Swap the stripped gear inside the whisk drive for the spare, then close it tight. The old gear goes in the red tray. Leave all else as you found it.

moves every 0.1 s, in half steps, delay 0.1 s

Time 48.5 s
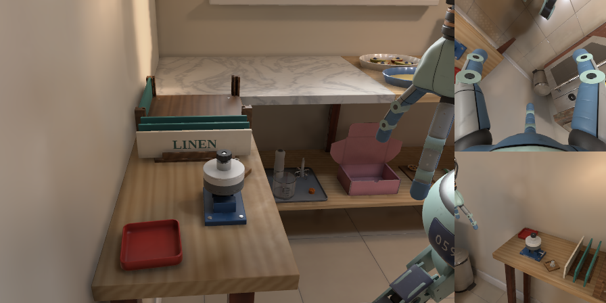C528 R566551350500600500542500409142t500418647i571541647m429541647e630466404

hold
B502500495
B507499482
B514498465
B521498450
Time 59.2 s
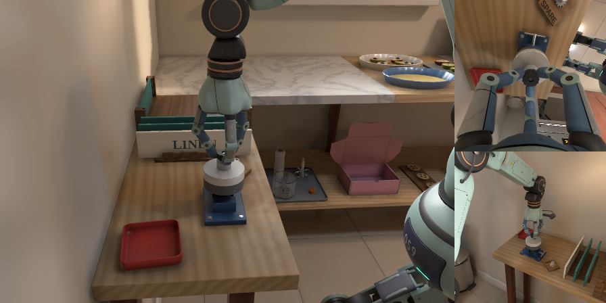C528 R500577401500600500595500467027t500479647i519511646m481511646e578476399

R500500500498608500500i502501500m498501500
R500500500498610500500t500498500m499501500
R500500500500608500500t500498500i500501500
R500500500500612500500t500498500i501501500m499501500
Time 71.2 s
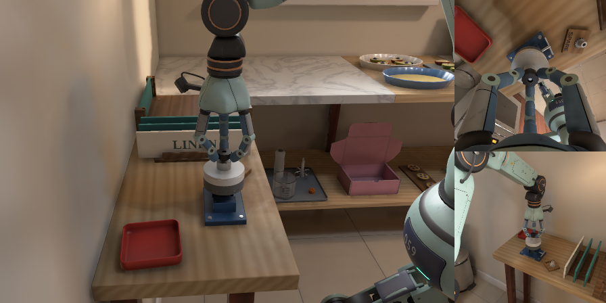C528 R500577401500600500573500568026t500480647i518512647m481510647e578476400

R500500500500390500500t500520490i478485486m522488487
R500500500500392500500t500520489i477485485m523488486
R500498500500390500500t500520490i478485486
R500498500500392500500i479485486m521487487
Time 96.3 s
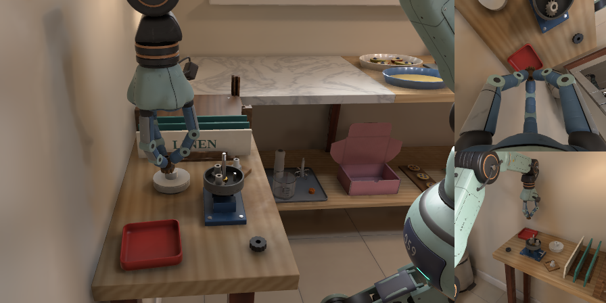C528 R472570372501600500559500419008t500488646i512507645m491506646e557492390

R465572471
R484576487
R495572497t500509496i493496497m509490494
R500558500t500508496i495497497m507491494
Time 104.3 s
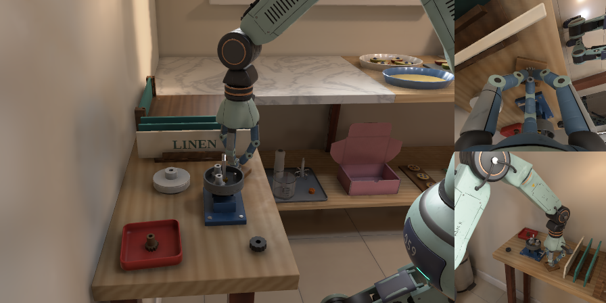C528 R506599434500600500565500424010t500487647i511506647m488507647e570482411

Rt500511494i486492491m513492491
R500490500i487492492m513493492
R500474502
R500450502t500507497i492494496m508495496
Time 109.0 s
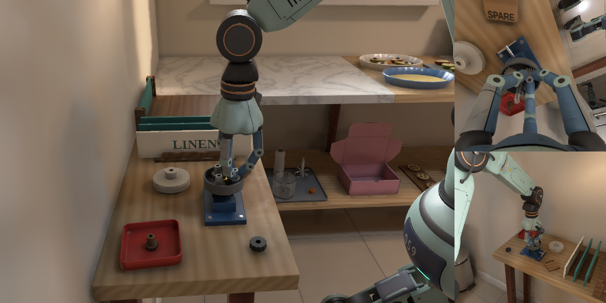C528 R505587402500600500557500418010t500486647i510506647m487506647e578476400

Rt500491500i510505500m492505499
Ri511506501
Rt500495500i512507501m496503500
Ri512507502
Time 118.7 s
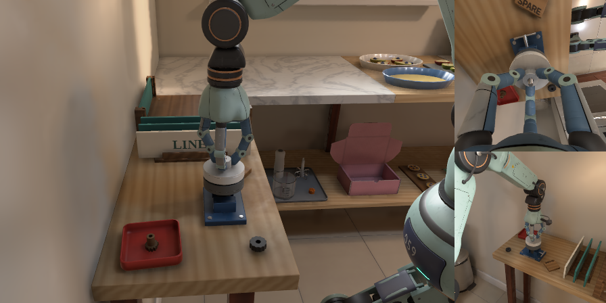C528 R499582401500600500579500439021t500481646i516510647m484509646e576478400

Rt501512495i484490491m513494494
Rt501513494i482488490m515493493
Rt501515493i481487488m517492491
Rt501516492i479486486m519491489
Rt500508496i489493494m510495495
Rt500499500i500500501m500500501
Rt500498500i502501500m498501500
Rt500496500i503502500m496502500
Rt500490500i510505499m491506500
Rt500489500i511506499m491506500
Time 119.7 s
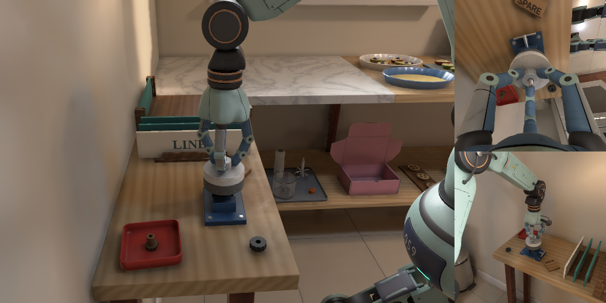C528 R499582401500600500579500439027t500478646i518511647m481510646e576478400

Rt500493500i511506500m494504500
Rt500498500i505503500m497502500
Ri500500501
hold
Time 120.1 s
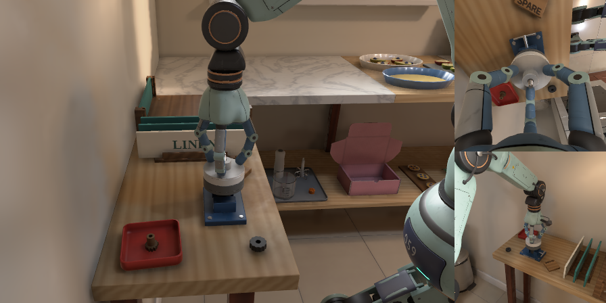C528 R500582401500600500579500439046t500470646i528516646m474515646e576478400

R500490500i498498500
R500474500i498498500
R502454498
R505440493i499500500
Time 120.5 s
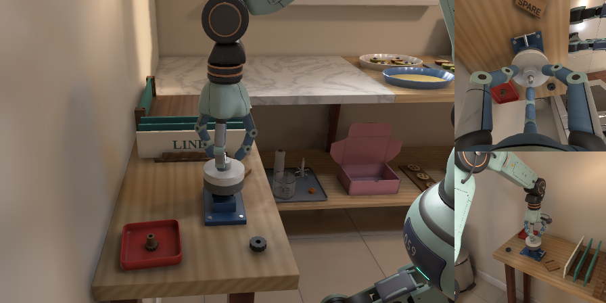C528 R500577401500600500579500439044t500470646i526515647m474515646e578476400

R510444478
R521464456
R531484432
R540496412
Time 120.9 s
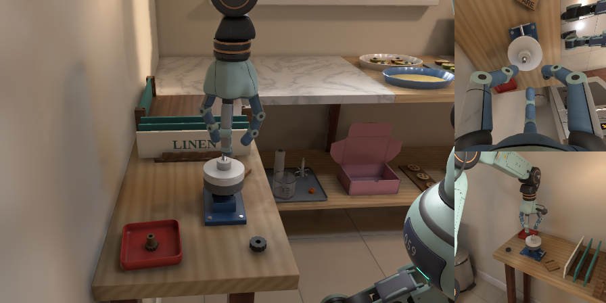C528 R504568392500600500579500439044t500470646i526515647m474515646e585473398

R543508408
R543524416
R533544432
R522570452
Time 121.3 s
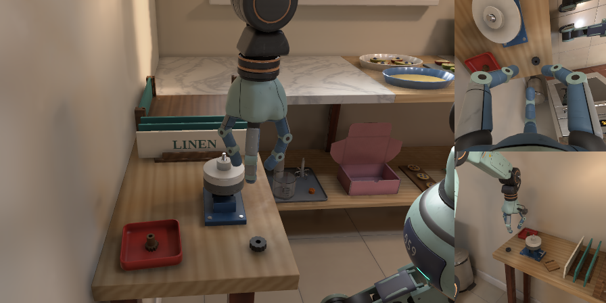C528 R513573374500600501579501439044t500470646i526515647m474515646e588472395

R514582473
R506580489
R502560498
R500540500
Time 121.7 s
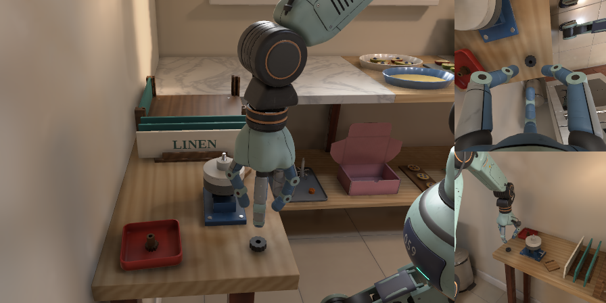C528 R515589371500600500579500439044t500470646i526515647m474515646e581475392

R500522502
R500510502
hold
hold
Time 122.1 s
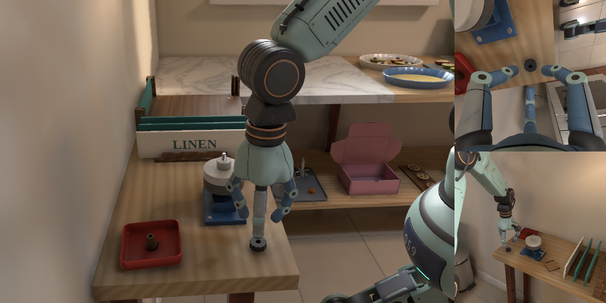C528 R515593371500600500579500439044t500470646i526515647m474515646e580476392

hold
R500518500
R500536502
R500546502
R502548500
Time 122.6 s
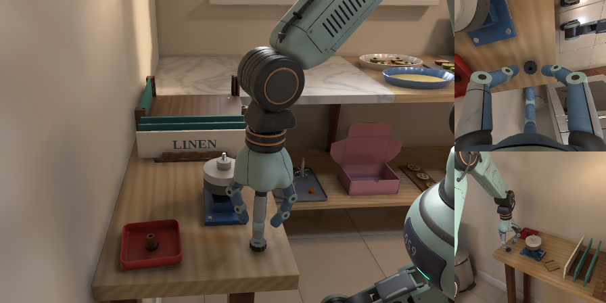C528 R515598371500600500579500439044t500470646i526515647m474515646e576478391

R502538500
R500526500
R500514500
hold
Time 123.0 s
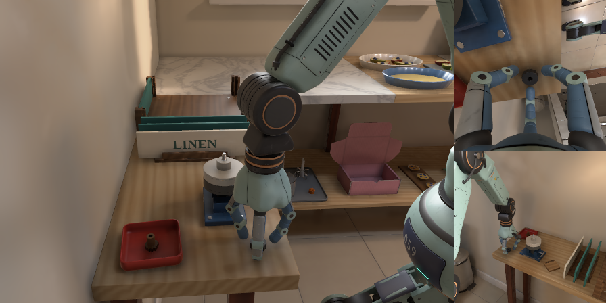C528 R515605371500600500579500439044t500470646i526515647m474515646e572480390

hold
Rt500505500i496497500m503498500
hold
Rt500505500i496497500m503498500
Rt500505500i495498500m503498500
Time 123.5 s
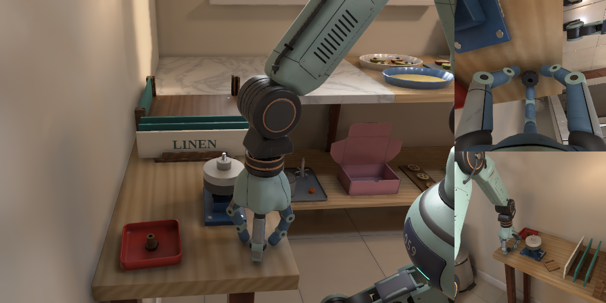C528 R515605371500600500579500439037t500474646i523513647m476514646e573480390

Rt500505500i495498500m503498500
Rt500505500i495498500m503498500
Rt500505500i496497500m504498500
Rt500505500i496497500
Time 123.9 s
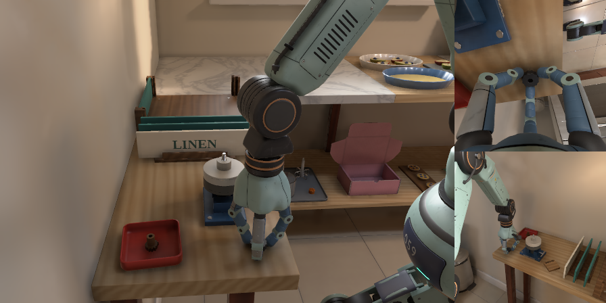C528 R515605371500600500579500439028t500479647i518511647m479512646e573480390

Rt500499500i500499500m501499501
Rt500506497i492495496m507496497
Rt500512494i484490491m515491492
Rt500517491i479488487m520489488
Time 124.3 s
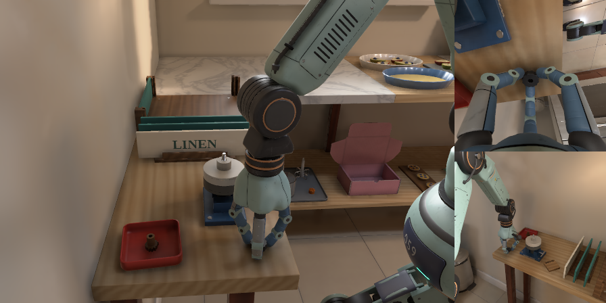C528 R515605371500600500579500439024t500481646i517510647m481511646e573480390

R500496500t500516492m519489489
R500480500m518490491
R500460500i480488488
R500432500
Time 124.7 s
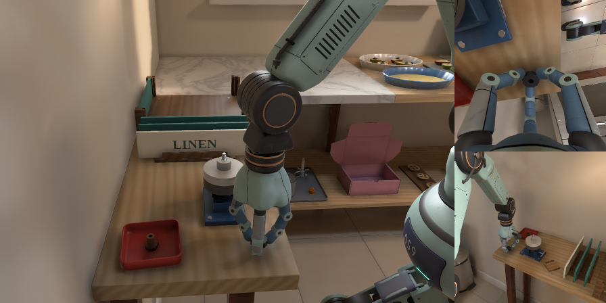C528 R515601371500600500579500439023t500482646i516510646m482510646e575478390

R498408500
R498396502500494500500
R497392507500488500500
R490406522500480498500
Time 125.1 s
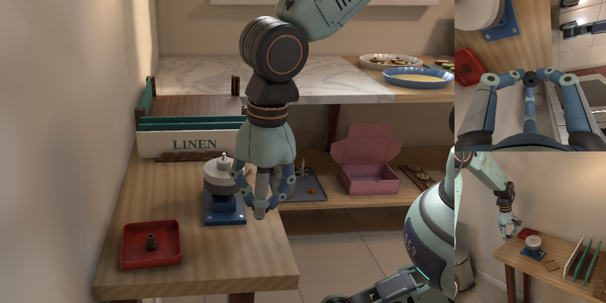C528 R515579372499600500582500442023t500482646i516510646m482510646e587472394

R479424542500474498500
R467450566500472500500
R459476582502472500500
R454492589502472500500
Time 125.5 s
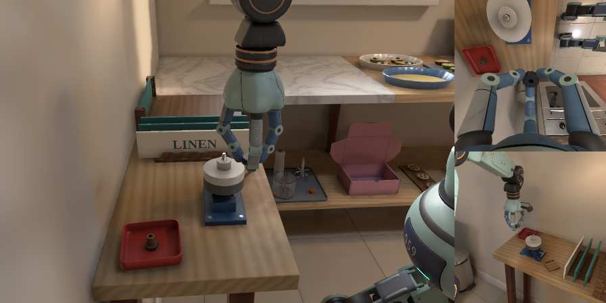C528 R508567385500600500592500460023t500482646i516510646m482510646e588472397

R456500587500472500500i480487488m519491490
R465510571500476500500
R478520548502484500500
R486526527
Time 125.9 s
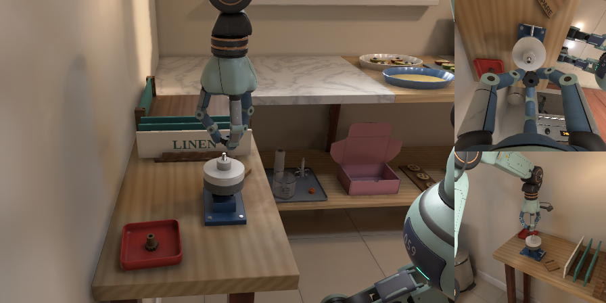C528 R500569400501600499597499476023t500482646i517510646m482511646e581475399

R495526509
R500516500
hold
R500500500500500502500
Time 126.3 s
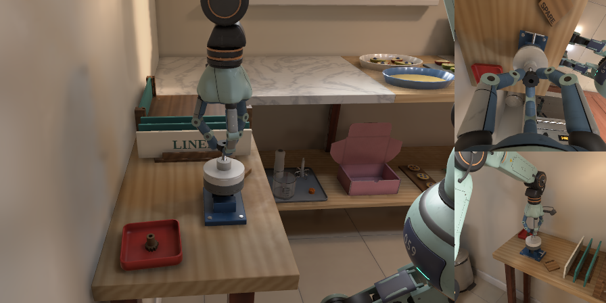C528 R500573401500600500597500477023t500482646i517510646m482511646e579476400

hold
hold
hold
R498502502
R496504503
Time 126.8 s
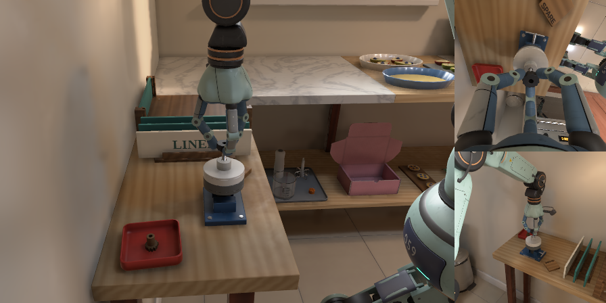C528 R499573401500600500597500477023t500482646i517510646m482511646e579476400

R496506503
R498508500
R500510500
R502510500
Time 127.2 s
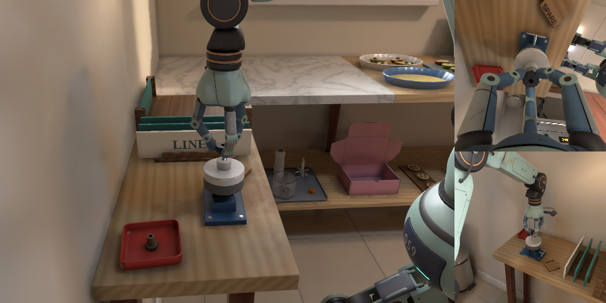C528 R499575401500600500597500477022t500482646i517510646m482510645e578476400

R502510500
R500500500
hold
hold
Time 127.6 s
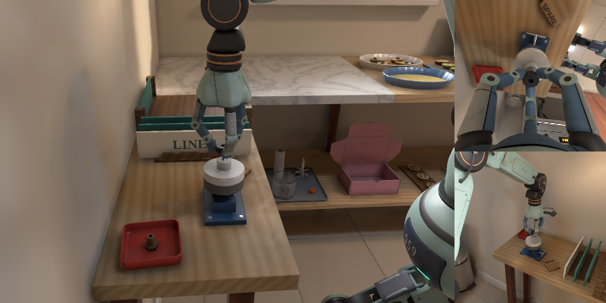C528 R499575401500600500597500477022t500482646i517509646m482510645e578476400

hold
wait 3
R500502500t501514494m517491491
hold
R500504500
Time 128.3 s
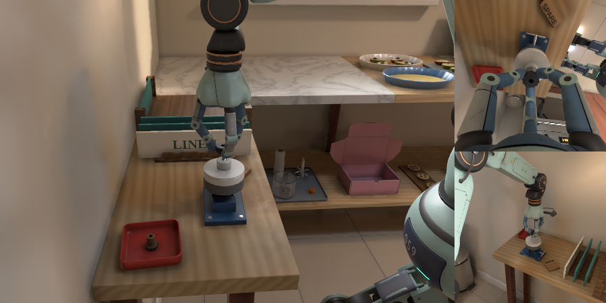C528 R499575401500600500597500477023t500482646i517509646m482510645e578476400

hold
hold
R502500500
hold
